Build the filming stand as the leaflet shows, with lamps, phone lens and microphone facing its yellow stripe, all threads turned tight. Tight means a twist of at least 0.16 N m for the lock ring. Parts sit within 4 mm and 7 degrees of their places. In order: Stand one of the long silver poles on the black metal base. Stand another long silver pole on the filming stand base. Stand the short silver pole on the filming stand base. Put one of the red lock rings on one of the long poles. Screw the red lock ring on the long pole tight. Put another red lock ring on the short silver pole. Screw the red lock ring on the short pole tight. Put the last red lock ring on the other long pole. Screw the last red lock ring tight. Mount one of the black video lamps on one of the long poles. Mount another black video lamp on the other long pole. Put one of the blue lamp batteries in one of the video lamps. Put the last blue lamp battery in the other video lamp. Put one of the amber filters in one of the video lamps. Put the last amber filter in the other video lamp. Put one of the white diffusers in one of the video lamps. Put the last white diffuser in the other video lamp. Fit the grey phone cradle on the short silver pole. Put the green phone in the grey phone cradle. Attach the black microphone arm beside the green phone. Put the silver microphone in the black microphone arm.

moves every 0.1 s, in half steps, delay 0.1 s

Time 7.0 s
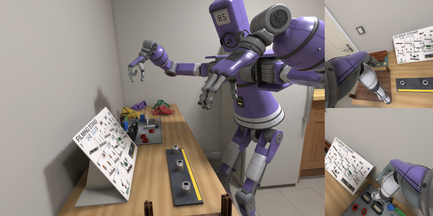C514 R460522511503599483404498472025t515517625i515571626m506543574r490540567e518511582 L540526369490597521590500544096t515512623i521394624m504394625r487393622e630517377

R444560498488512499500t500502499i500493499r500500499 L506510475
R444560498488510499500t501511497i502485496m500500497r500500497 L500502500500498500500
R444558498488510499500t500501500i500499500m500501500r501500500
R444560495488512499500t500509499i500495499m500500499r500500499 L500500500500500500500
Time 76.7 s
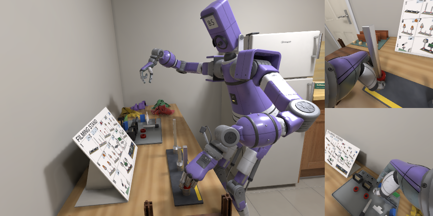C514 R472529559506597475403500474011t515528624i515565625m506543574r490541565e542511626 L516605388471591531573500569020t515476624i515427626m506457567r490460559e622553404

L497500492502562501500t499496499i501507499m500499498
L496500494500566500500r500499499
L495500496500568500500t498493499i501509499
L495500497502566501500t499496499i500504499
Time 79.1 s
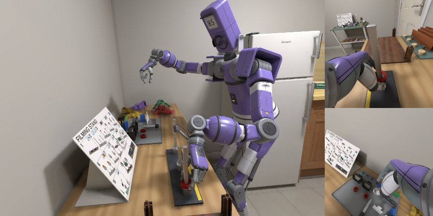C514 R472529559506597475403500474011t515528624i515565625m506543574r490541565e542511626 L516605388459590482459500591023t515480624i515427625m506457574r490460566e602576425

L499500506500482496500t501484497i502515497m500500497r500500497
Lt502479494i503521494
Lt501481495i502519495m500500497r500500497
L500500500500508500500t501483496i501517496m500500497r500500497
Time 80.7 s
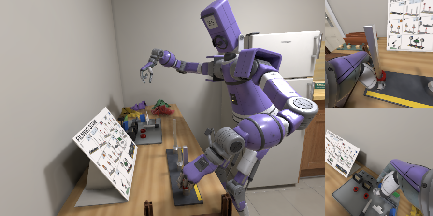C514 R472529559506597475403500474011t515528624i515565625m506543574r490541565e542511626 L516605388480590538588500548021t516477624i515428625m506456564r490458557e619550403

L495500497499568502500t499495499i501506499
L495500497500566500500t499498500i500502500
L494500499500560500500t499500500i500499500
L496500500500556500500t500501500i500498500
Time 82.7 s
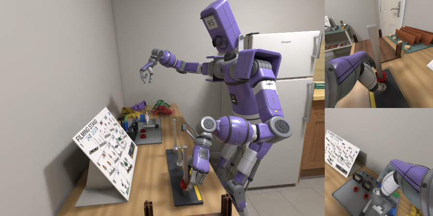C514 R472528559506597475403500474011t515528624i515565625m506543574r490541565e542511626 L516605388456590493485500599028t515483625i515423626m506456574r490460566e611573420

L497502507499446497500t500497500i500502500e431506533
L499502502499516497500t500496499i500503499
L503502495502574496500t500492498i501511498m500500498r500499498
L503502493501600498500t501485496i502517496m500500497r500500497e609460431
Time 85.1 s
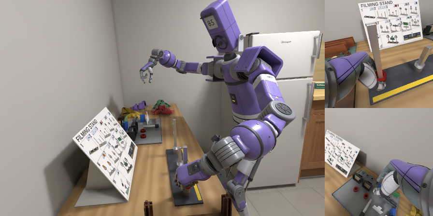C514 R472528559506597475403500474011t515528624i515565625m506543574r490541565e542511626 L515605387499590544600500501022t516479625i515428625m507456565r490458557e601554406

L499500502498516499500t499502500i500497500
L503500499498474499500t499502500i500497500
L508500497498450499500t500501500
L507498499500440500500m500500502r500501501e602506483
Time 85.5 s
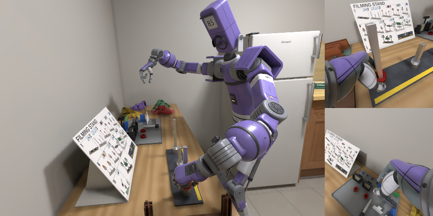C514 R472529559506597475403500474011t515528624i515565625m506543574r490541565e542511626 L515605387501590543600500498026t515481625i515425625m507456565r490458558e595552407

L505500503500434500500t500501500m500501505r500502504
L505500504500430500500m500500506r500501505
L505500507502430501500m500500505r500501506e567496495
L503500508501432503500m500500504e548526515
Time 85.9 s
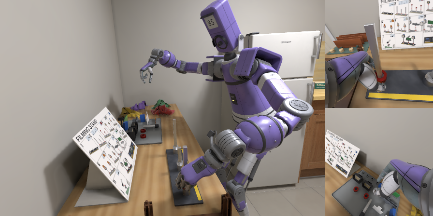C514 R472529559506597475403500474011t515528624i515565625m506543574r490541565e542511626 L516605388482591538589499545027t515482625i515424625m507456571r490459562e615551403

L503500508501432503500
L503500504502426501500r500500501e513556537
L503502504500412500500
L502502505500398500500
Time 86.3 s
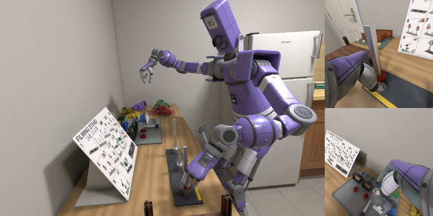C514 R472528559506597475403500474011t515528624i515565625m506543574r490541565e542511626 L516605388464590524556500583027t515482625i515424625m507456574r490460565e622559408

L499500506498386499500
L499500506498386499500t500498500i500502500e393566579
L496500509499394497500t500495500i500505500
L496500509501406498500t500498500i500502500
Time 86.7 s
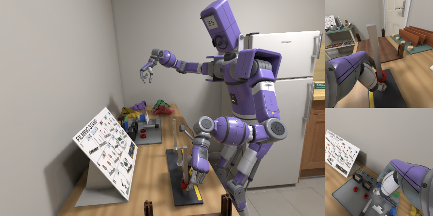C514 R472529559506597475403500474011t515528624i515565625m506543574r490541565e542511626 L516605388457590490479500598026t515481625i515425625m507456574r490460566e609576423

L496500509501438498500t501489498i501509498m500500499r500500499
Lt501481496i502516496m500500497r500500497
L499502502499494497500t501482496i502517496
Lt502482496i502518496m500500497r500500497
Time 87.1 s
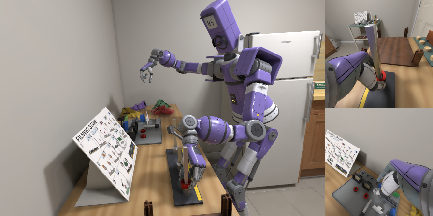C514 R472529559506597475403500474011t515528624i515565625m506543574r490541565e542511626 L516605389463590476446500584020t515477624i516429625m507456572r490460564e593578433

L499500502501500498500i501517496m500500497r500500497
Lt501484496i501515496m500500497
L500502500501502498500t501488497i501512497m500500497r500500497
L504502497500528500500t501490498i501510498m500500497r500499497
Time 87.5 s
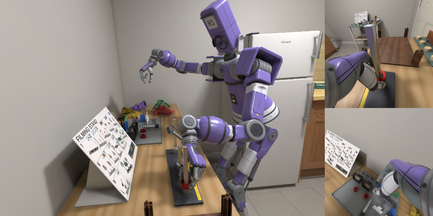C514 R472529559506597475403500474011t515528624i515565625m506543574r490541565e542511626 L515605389464590476446501584019t515476624i515428625m507456568r490460560e592578433

L504502495500564500500t501491498m500500497e583494453
L503502493500592500500i501511498m500500497r500499498
L502502492502604501500t499490498r500499498
L500502491502612501500t499489498m500499498e604432419
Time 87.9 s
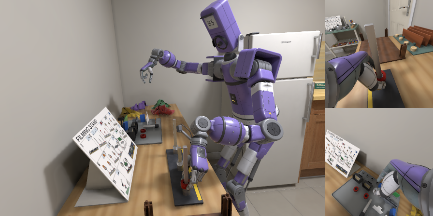C514 R472528559506597475403500474011t515528624i515565625m506543574r490541565e542511626 L516605388457590495491501600020t517477624i515429625m507456564r490459557e606576425

L499502493502614501500
L498500495502602501500
L498500495502588501500
L496500494502572501500
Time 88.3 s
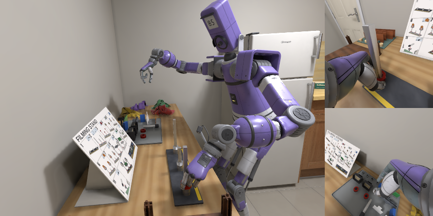C514 R472528559506597475403500474011t515528624i515565625m506543574r490541565e542511626 L516605388467591527563500578020t516477624i515428625m507455563r490458556e621560409

L496500494502568501500t499491498r500499500
L496502494500570500500
L495500493499572502500
L494500495501570503500t499493499i501507499
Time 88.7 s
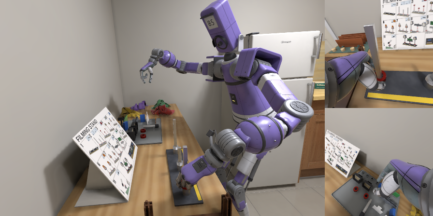C514 R472529559506597475403500474011t515528624i515565625m506543574r490541565e542511626 L515605388484590540593500537021t516477624i515429625m507455563r490457556e616553404

L495500497502566501500t499497500i500502500
L494500499500558500500t499500500i500499500
L494500499498554499500t499500500i500498500
L497500501500524500500t500501500i500498500
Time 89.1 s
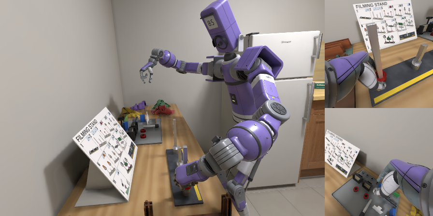C514 R472528559506597475403500474011t515528624i515565625m506543574r490541565e542511626 L515605387503590543600501492023t516479625i515428625m507455563r490457556e597553407

L501498503500482500500t500502500i500497500
L506500501499454497500t500500499i500499500
L507498499500442500500
L506500501500436500500t499502500i500499500m500501504r500502503e597496483
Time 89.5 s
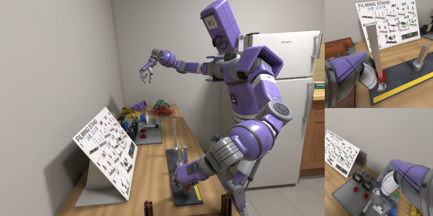C514 R472528559506597475403500474011t515528624i515565625m506543574r490541565e542511626 L515605388497590543600500507026t516481624i515425625m507455563r490457556e599554406

L505500503500432500500m500500506r500502506
L505500507502430501500m500500506r500503507e571490492
L505500509504430502500m500500506r500501506e551522514
L501500507501430503500m500501505r500500504e532544526
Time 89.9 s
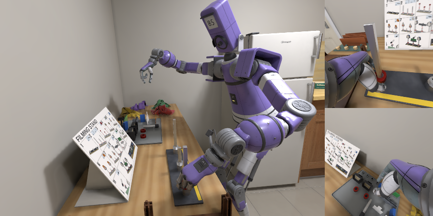C514 R472529559506597475403500474011t515528624i515565625m506543574r490541565e542511626 L516606388477591536584500554028t515483624i515424625m507456569r490460562e617552403

L500500504500428500500
L502502505500414500500m500500502
L503500504500396500500r500500501
L502500505500386500500
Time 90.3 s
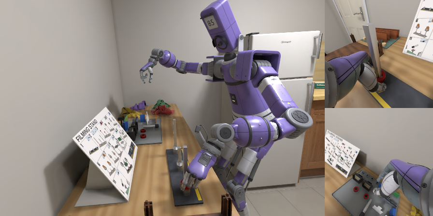C514 R472528559506597475403500474011t515528624i515565625m506543574r490541565e542511626 L516605388461590518541500591028t515483625i515424625m507456574r490459565e621563410

L498500508498388499500t500498500
L496502509499394497500t500494500i500504500
L496502509499406497500
L497500507499458497500t500499500i500504500e446502525
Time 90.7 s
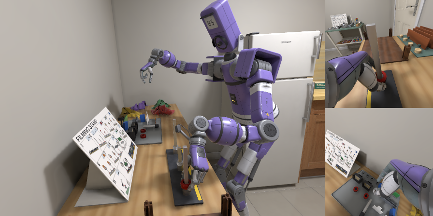C514 R472529559506597475403500474011t515528624i515565625m506543574r490541565e542511626 L516605388458590485465500594025t515481625i515426625m507456574r490460566e603578427

L500502500501530498500t500495499i500503500
L503504493502582496500t501488497i502511498m500500497r500500497
L503502493501602498500t501480495i502518496e607462430
L501500494500608500500t500482495i502516496m500500497r500500497e600438422
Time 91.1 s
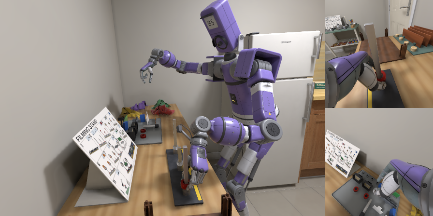C514 R472528559506597475403500474011t515528624i515565625m506543574r490541565e542511626 L516605388457590495490501600021t517478624i515428625m507456572r490459565e605577426

L499500493503608499500t499482496i502516496m500500497r500500497
L499500493503600499500t499484497i502515497m500500497
L499498493502588501500t499486497i502515497m500500497r500500497
L499498493502576501500t499487497i501513497m500500497r500500497
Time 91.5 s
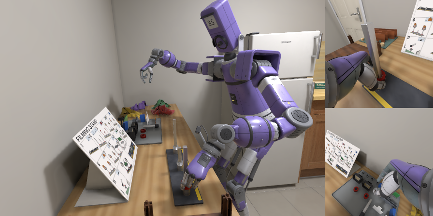C514 R472528559506597475403500474011t515528624i515565625m506543574r490541565e542511626 L515606388466591526561500579020t516476624i515428625m507456568r490459561e621562410

L497500492502568501500t499490498i501512498m500500497
L495500491502568501500t499492498i501510498m500500497r500499497
L495500491500570500500t499493499i501508499m500500497
L494500495500572500500t498493499i501506499
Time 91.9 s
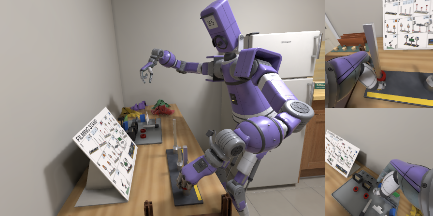C514 R472529559506597475403500474011t515528624i515565625m506543574r490541565e542511626 L515606388483590539592500540021t517478624i515428625m507456565r490459557e616554404

L493498497502568501500t499497500i500503500m500500501r500500501
L494498499502562501500t499499500i499500500r500501502
L493500501502558501500t500501500i500499500
L496498503500532500500t500502500i500498500
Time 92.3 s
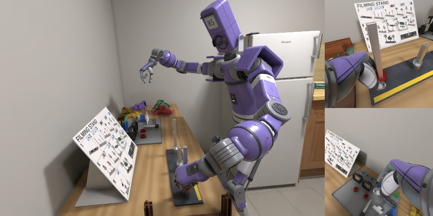C514 R472528558506597475403500474011t515528624i515565625m506543574r490541565e542511626 L515606387502590543600500494022t517478625i515427625m507456565r490459558e598553407

L500496504500488500500t500502500i500498500
L504498500500458500500t500502500i500497500
L507498499500446500500i500498500
L506500501500434500500m500500504r500500503e603500481
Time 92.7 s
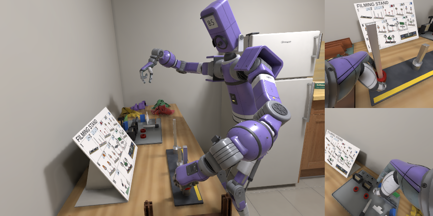C514 R472528559506597475403500474011t515528624i515565625m506543574r490541565e542511626 L515605387498590543600500504026t517481625i515425625m507456565r490459559e598554407

L505500503500428500500t499501500m500500506r500500505
L505500507502428501500m500500506r500500506e578492491
L503500508501430503500m500500505e554522513
L503500508501428503500e536542526
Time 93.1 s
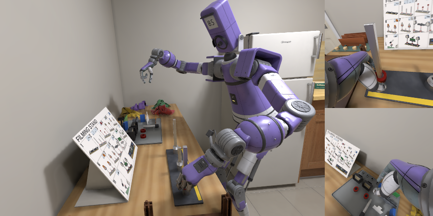C514 R472529559506597475403500474011t515528624i515565625m506543574r490541565e542511626 L516606388478591536585500552027t516482625i515424625m507456571r490460564e617553404

L502498505502426501500r500500501
L502502505500416500500
L502502505500402500500
L502500505500392500500
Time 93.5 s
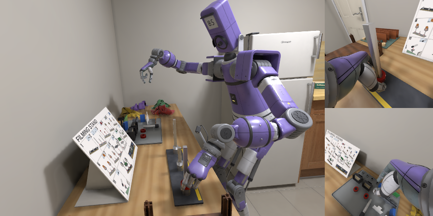C514 R472528559506597475403500474011t515528624i515565625m506543574r490541565e542511626 L516606389461590519544500590028t516482625i515424625m507456574r490460566e621563411

L499500506498388499500m499500501
L497502507499392497500t499495500i500505500
L496502509501400498500t500491499i501508499m499500500
L495500511501424498500t500499500i500502500e404504547
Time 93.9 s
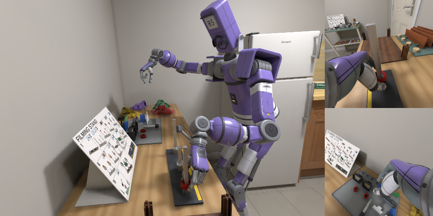C514 R472528559506597475403500474011t515528624i515565625m506543574r490541565e542511626 L516605388458590486468500595025t515481625i515426625m506456574r490460566e604578427

L497500507499462497500t500494499i500504500
Lt501490498i501511498m501500497r500500498
Lt502483496i502517496r500500497
Lt501485497i501514497m500500497
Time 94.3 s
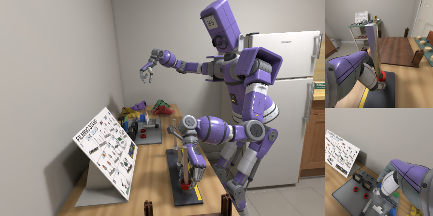C514 R472528559506597475403500474011t515528624i515565625m506543574r490541565e542511626 L516605389463590475445500584020t515478624i515429625m506456572r490460565e592579433

L499500502501500498500t501487497i501513497m500500497r500500497
L500500500501506498500t501490498i501510498m500500497r500500497
L501502498501536498500t500491498i501509498m500500497
L503502495502572501500t500493499i501508499m500500497r500500497
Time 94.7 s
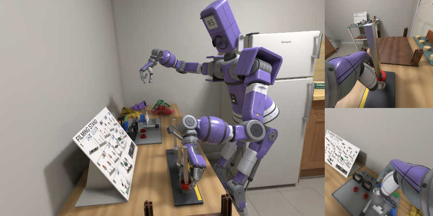C514 R472529559506597475403500474011t515528624i515565625m506543574r490541565e542511626 L515605389463590478449501586020t515477624i515428625m506456568r490460561e592578433

L503502493502594501500t500494499i501507499m500500497e611478436
L502502492500604500500m500500497r500499498e610454424
L499502493500608500500t499493499m500499498e597434420
L498502495502608501500t499494499r500498499
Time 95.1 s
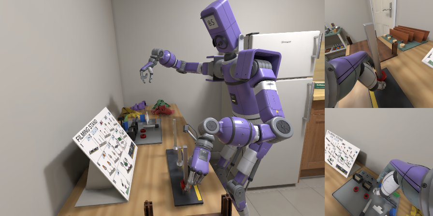C514 R472528559506597475403500474011t515528624i515565625m506543574r490541565e542511626 L516605388458591506516501599020t516477624i515428625m506456565r490459558e612574421

L496500494504598502500
L496500494504584502500m500500501
L496500494502572501500
L497500492502570501500
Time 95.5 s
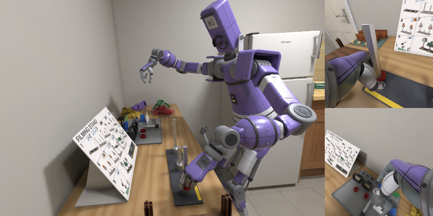C514 R472528559506597475403500474011t515528624i515565625m506543574r490541565e542511626 L515606388472590532574500567021t515477624i515428625m506455565r490457557e621558407

L495500491499572502500
L494500495499572502500
L495498497500570500500t498496499i500504499
L494498499502564501500t499499500i499500500
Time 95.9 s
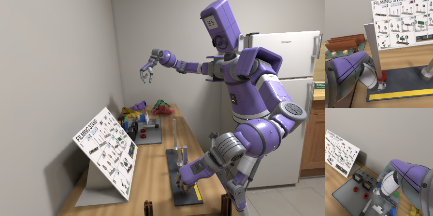C514 R472528559506597475403500474011t515528624i515565625m506543574r490541565e542511626 L515606388491590542598500522021t517478624i515429625m506456565r490457557e611555405

L494500499500560500500t499500500i500499500
L495500502500550500500t499501500i500498500
L499498502501510498500t499501500i500497500
L504500502501470498500t499502500i500497500
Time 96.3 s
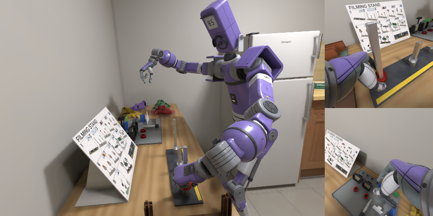C514 R472528559506597475403500474011t515528624i515565625m506543574r490541565e542511626 L515606387506590543599501485025t516481625i515427625m506456565r490457557e590551408

L506500501498450499500
L506498501500442500500m500500501r500500501
L505500503500434500500m500501505r500502504e595494484
L506502505500428500500m500500506r500502506
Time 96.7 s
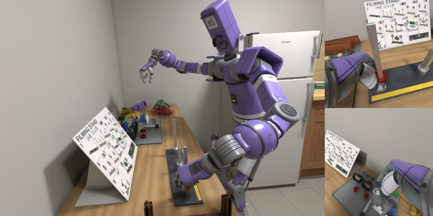C514 R472528559506597475403500474011t515528624i515565625m506543574r490541565e542511626 L515606387491590542598500522027t515482625i515424625m506456566r490457558e606555406

L505500509502428501500m500500506r500502506e566504501
L503500508504426502500m500500504r500501504e544540524
L502500505501424503500m500501503r500500503
L503498504499420502500
